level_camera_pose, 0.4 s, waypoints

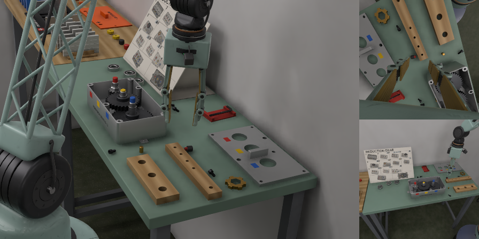R 46 747 1465, -2 100 2, -99 -2 11, 65. Base. Camera 869, 2 46 89, 100 -5 0
R511687616498600502401498511065 B500500500

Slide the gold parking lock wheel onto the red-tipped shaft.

R535695590500600501401500513065
